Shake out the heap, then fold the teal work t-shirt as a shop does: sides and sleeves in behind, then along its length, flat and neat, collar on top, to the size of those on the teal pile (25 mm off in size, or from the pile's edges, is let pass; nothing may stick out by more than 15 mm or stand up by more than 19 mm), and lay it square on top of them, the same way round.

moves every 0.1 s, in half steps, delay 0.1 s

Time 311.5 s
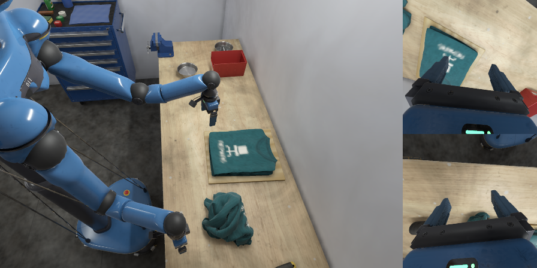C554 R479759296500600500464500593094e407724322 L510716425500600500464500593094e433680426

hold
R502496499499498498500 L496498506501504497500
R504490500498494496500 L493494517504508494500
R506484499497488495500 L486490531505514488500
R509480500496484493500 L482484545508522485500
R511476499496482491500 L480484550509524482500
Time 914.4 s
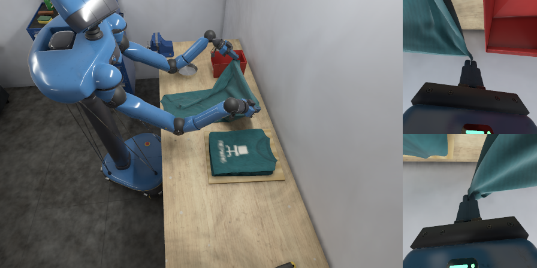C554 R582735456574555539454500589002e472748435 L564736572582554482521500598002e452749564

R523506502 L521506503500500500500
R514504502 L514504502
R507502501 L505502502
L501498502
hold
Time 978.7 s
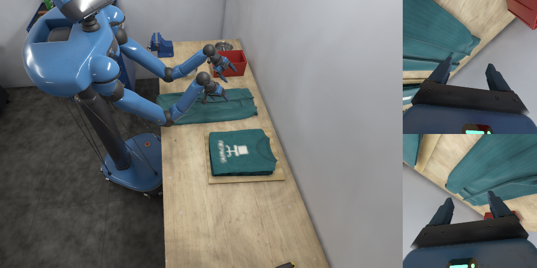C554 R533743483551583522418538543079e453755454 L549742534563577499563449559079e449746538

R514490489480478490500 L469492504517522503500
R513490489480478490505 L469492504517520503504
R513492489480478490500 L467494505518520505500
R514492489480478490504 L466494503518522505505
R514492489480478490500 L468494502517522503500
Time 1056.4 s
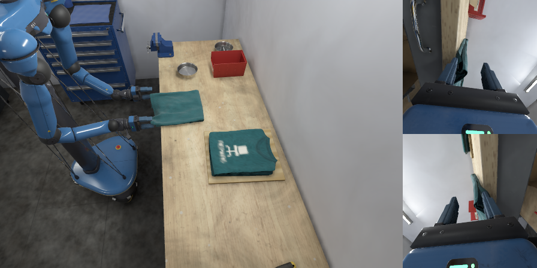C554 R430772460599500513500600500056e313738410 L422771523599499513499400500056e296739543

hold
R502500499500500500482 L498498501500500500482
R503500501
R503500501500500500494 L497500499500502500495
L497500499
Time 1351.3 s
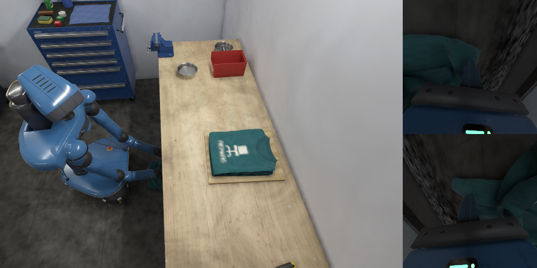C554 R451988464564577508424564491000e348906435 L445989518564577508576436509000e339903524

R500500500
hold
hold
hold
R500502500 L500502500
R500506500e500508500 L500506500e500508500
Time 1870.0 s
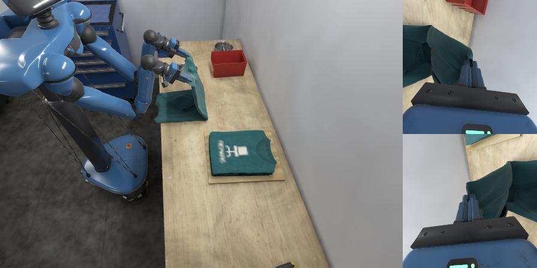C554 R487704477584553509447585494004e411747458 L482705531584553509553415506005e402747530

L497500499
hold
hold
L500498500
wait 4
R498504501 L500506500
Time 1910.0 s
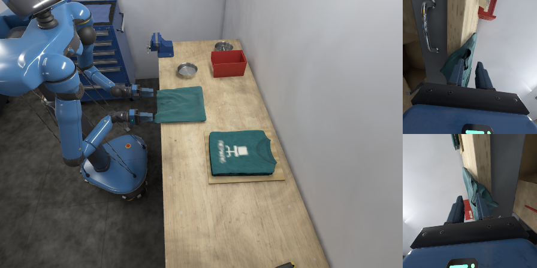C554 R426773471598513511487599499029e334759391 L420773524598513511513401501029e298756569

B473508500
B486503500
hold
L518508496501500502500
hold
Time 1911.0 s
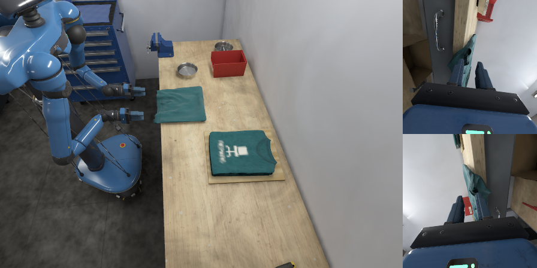C554 R414772473599512511489599498029e327759392 L409772526599512511512401501029e291756570

hold
R502502499500500500505 L502502499500500500505
R503506501499500498517 L503506496499500498517
R509510500501500497500 L506510495501500497500
R514514497501500497528 L511514495501500497523
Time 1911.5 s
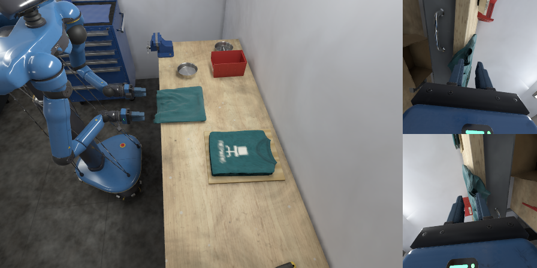C554 R415773473599512511489599498029e326759393 L410773525599512511512401502034e292756570

R516516497501500497500 L515516495500500496500
R514516497501500497521 L514516493500500496509
R515514499 L513514496
R515514499499500498509 L514512497500500500510
R514512497 L516514497
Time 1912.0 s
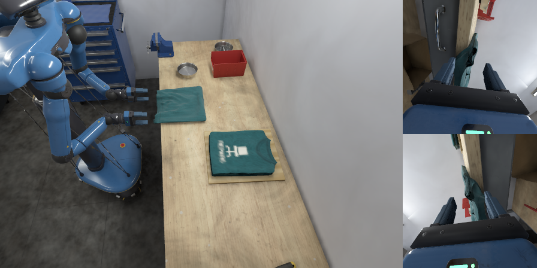C554 R420778472599509511491600499067e323760396 L414777524599509512509400501067e294759566

R514512497500500500505 L516514497500500500504
R513510498 L513510498
R508508498 L508506498
R504504500 L504504500
hold
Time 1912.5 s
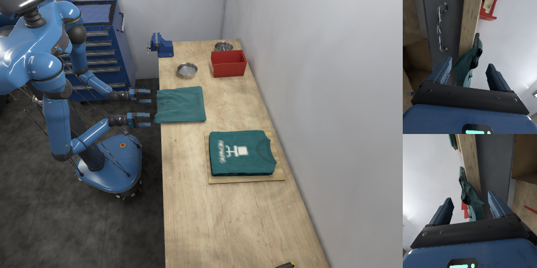C554 R423781471599509511492600499081e321761399 L417781523599509512509400501081e296760562

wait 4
L498500501
hold
hold
hold
R504500500 L504500500
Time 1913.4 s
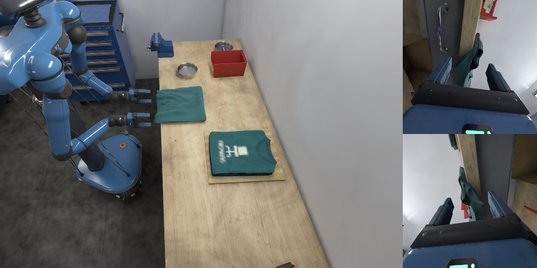C554 R423781472599509511491600499081e321761400 L417781523599509512509400501081e296760562

R510502502 L510502502
R516504501 L517504503
R521504501 L521504503500502500500
R521502503 L521502503
R521500503 L521502503
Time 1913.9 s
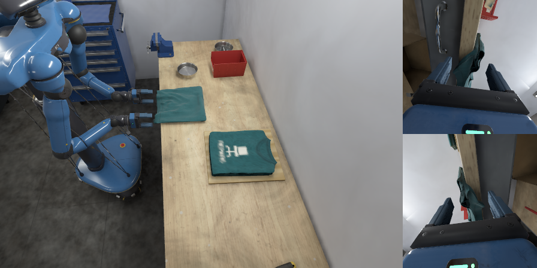C554 R427782472599509511492600499081e321762403 L421782524599509511509400501081e296762559

R521500503 L521500503
R521500503 L521498503
R523500502 L521500501
R522500500 L521500501
R521500501 L521500503
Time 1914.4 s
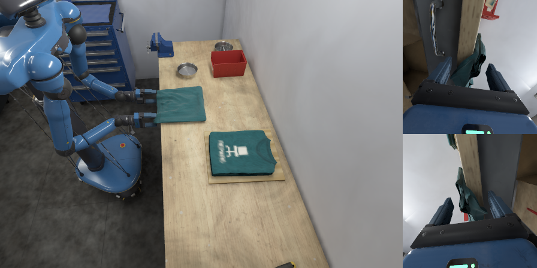C554 R433782473599509511492600499081e321764408 L427782524599509511509400501081e298763554

R521498503 L521500503
R517500503 L518500500
R512502501 L512500501
R507500501
hold
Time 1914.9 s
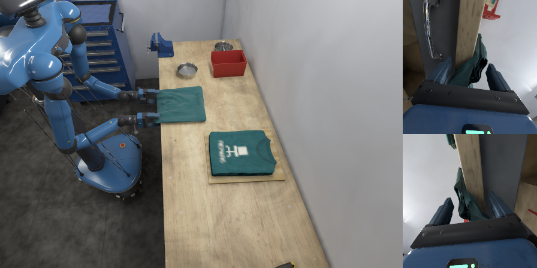C554 R438782473599509511492600499081e322765412 L432782525599509511509400501081e301765551

hold
hold
hold
R498498501501500502488 L500498500500500500489
R498496501501500502477 L500496500500500500477
R500496500500500500500 L500496500
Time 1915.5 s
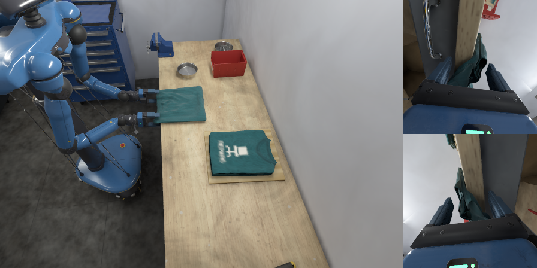C554 R438781473599509511491600499081e322765412 L432782525599509511509400501081e301765551

R500496500500500500472 L500496500500500500466
R498496501 L500496500
R497496499500500500490 L500496500500500500468
R499496498 L498496501
R500496500500500500490 L497496499500500500490
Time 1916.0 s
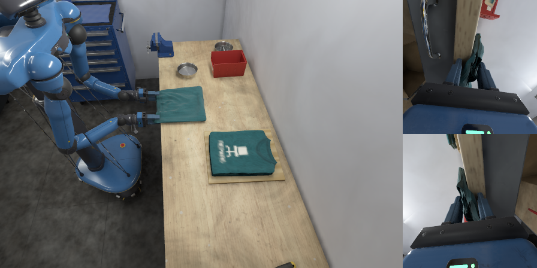C554 R438781473599509511491600499036e322765412 L432781525599509511509400501035e301765551

R500494500500500500490 L499494498500500500490
R498494501500500500490 L500494500500500500490
R498496501500500500490 L500496500500500500490
R500498500500500500490 L498498501500500500491
R500496500 L498498501500500500492
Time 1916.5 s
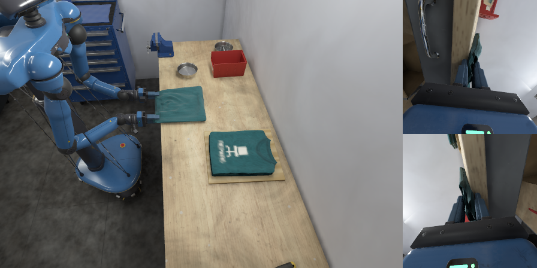C554 R438779473599509511491600499026e322765412 L432779525599509511509400501010e301765551

L500496500500500500495
R498498501500500500492
R500498500500500500492
R500500500500500500495
R500500500500500500495
R500500500500500500495
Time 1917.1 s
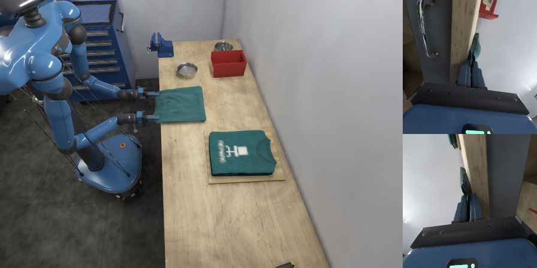C554 R438779473599509511491600499010e322765412 L432779525599509511509400501007e301765551

hold
hold
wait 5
R500490500 L500492500
R502482499 L503482501
R504472500 L505472502499498503500
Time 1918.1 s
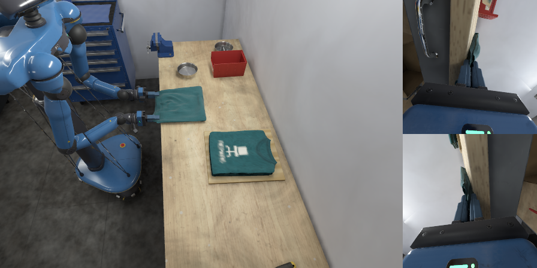C554 R438778473599509511491600499009e322765412 L432778525599509511509400501007e301765551

R507466501 L507466501
R509462500499500503500 L509464500499500503500
R509464500 L510464502499500503500
R510464502500500504500 L510464502499500503500
R512464501500500504500 L512464501500500504500
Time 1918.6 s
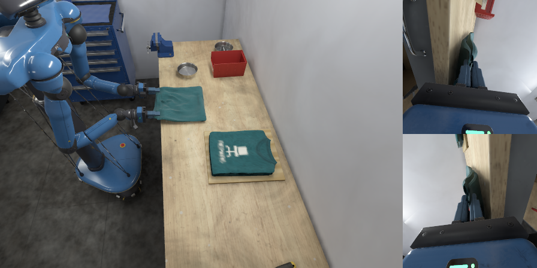C554 R440767474599512511488599499009e323766414 L434768525599512511512401502007e303765549

R512464501500500504500 L514464502500500504500
R514466502500500504500 L514466502498500505500
R514466502498500505500 L514466502498500505500
R514466502499500507500 L514466502500500504500
R516466501501500506500 L514464502500500504500
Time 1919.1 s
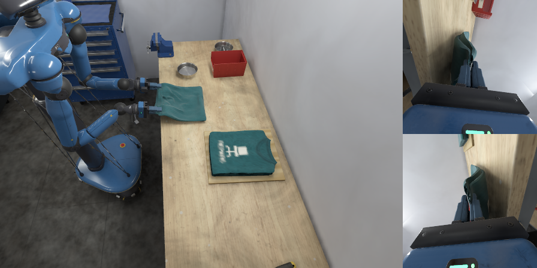C554 R443759474598516512484599498009e325767417 L438759526598516511516401502007e307767547

R516466501500500504500 L514466502501500506500
R514466502500500504500 L516466501500500504500
R514466502500502504500 L517466503498500505500
R516466501498502505500 L515466504498498505500
R516466501498500505500 L514466502500498504500
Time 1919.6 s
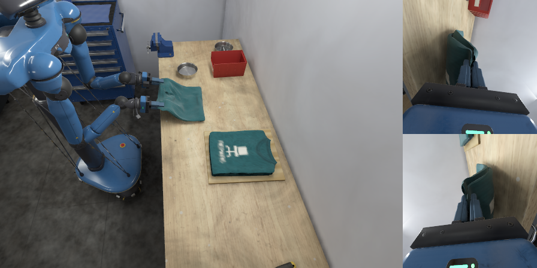C554 R448750475597521511479598498009e331769423 L442750526597522511521402503007e314769543

R516466501500500504500 L516466501500500504500
R514466502500500504500 L516466501500500504500
R516466501500500504500 L514466502500500504500
R516466501500500504500 L517466503498500505500
R516466501500500504500 L517466503498500505500
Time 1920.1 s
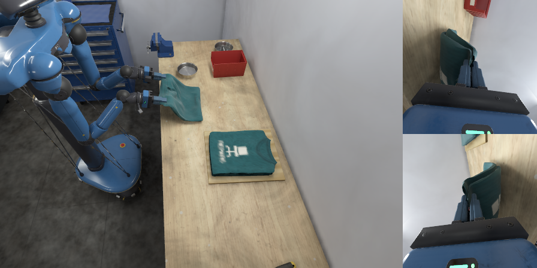C554 R452741475596525511475597497009e340770430 L446741527596526511526403503007e325770540

R516468501500500504500 L516468501500500504500
R513474500500500504500 L512474503500500504500
R510482502 L508482503
R504488503 L504490500
hold
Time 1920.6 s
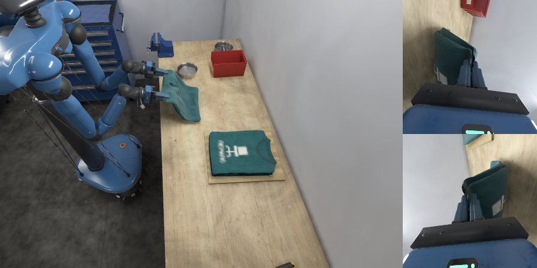C554 R456734475595529511471596497009e349769436 L450734527595529511529404504007e336769537

hold
hold
hold
hold
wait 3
R502494499499500503500 L503494501501500502500
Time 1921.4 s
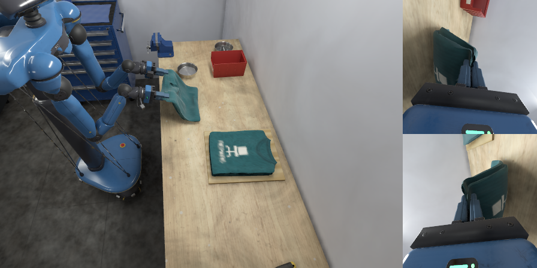C554 R456734475595529511472596497009e349769436 L450734527595529511529404504007e336769537

R506488499 L505486502
R512480501499502503500 L510478502499500503500
R514474502499502503500 L513474500
R514472502500500504500 L513472500499500503500
R513472500500500504500 L513472500500500504500
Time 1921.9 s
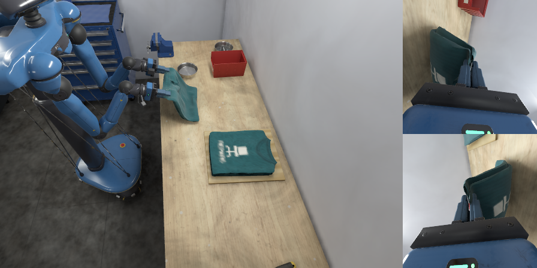C554 R459728476594531511469595496009e357768441 L453728527594531511531405504007e345768535

R513472500 L514470502500500504500
R513472500499500503500 L514470502
R514472502500500504500 L512472503499500503500
R514472502500500504500 L512472501500500504500
R513472500 L513472500500500504500
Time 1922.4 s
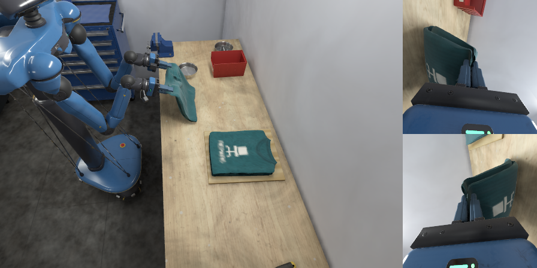C554 R463721476593535511466594496009e368765446 L457720528593534511534406504007e357765532

R513472500499500503500 L514472502
R514470502500500504500 L514470502499500503500
R514470502500500504500 L513470500500500504500
R514472502 L514472502
R514472502499502503500 L515472504501500502500
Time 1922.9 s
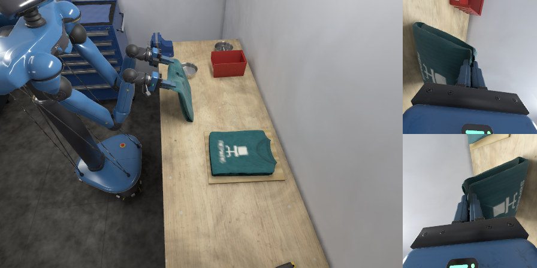C554 R467714476592537511463593496009e376761450 L461713528592537510537407504007e366761531

R514472502 L514472502499500503500
R514472502499500503500 L514470502499500503500
R516470501 L514470502
R513470500499500503500 L513472500499500503500
R512472501500500504500 L512472501500500504500
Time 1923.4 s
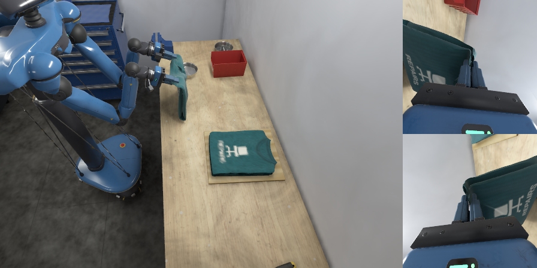C554 R471706477592539510461592495009e386756455 L465706529592539510539408504007e376756529

R510470502 L510470502
R507470501 L507470501
R507470501501500502500 L507470501
R507468501 L504468500499500503500
R504468500499500503500 L504468500
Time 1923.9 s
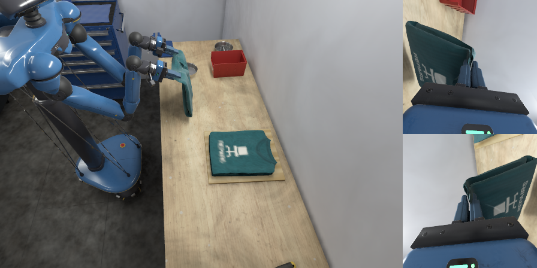C554 R474698477591541510459591496009e394749458 L468698529591541510540409504007e385749528

R504468500 L505468502
R504468500 L505468502
R503468501 L503466501
R502466499 L502468499501500502500
R500472500 L500474500
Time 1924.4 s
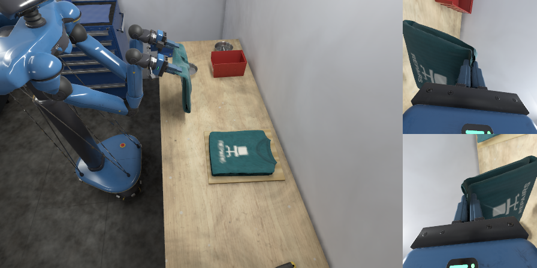C554 R475688478590542510458591495009e403741462 L469688529590542510542409504007e394740527

R500480500501500502500 L499480498
hold
hold
hold
hold
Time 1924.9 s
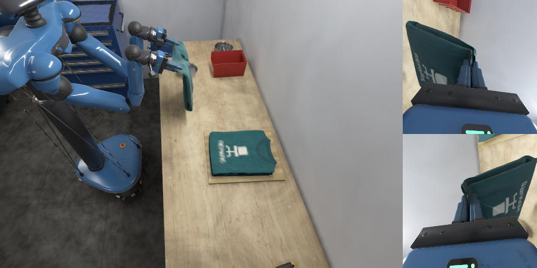C554 R475686478590543510458590495009e405738463 L469686529590542510542409504007e396738527

hold
hold
R497498499
hold
hold
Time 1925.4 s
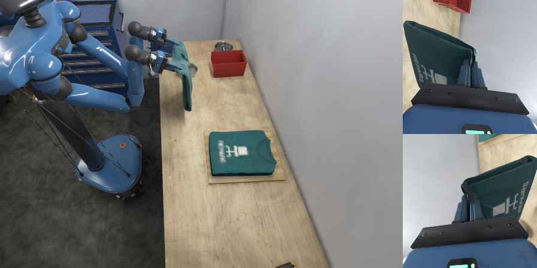C554 R475686477590543510458590495009e405738463 L469686529590542510542409504007e396738527

hold
hold
hold
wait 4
B500496500
B502489500
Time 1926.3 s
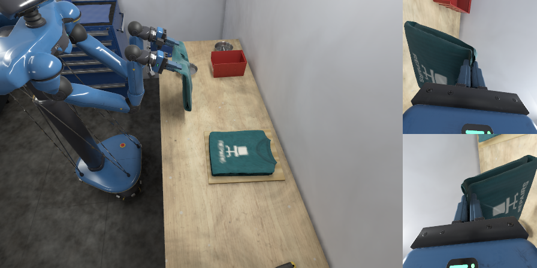C554 R475686477590543510458590495009e405738462 L469686529590542510542409504007e396738526

B505479500
L503498492 B508470500
B509462500
B511455499
R500500496500500500500 B512449499
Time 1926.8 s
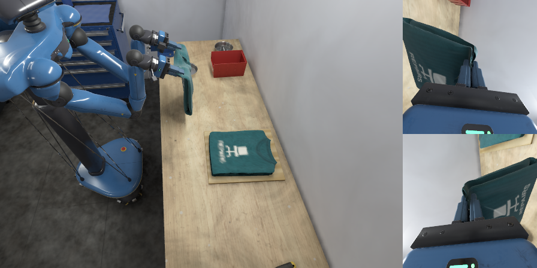C554 R479686466590543510458590495009e409738451 L474686517590542510542409504007e401738514

B513444500
B514440500
B515436500
B516434500
B516433499
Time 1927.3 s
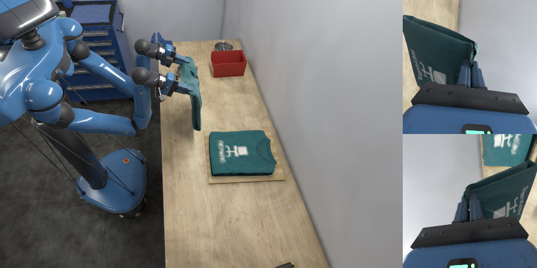C554 R491686435590543510458590495009e421738420 L485686487590542510542409504007e412738484

B516434499
B515436500
B515439500
B514443499
B512448499
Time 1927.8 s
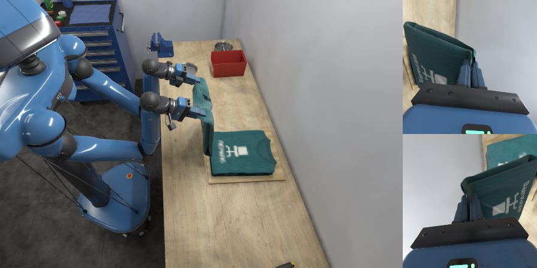C554 R506686396590543510458590495009e437738380 L500686448590542510542409504007e428738443

R499498503 B511454500
B509462500
B507470500
B505478500
B504486500
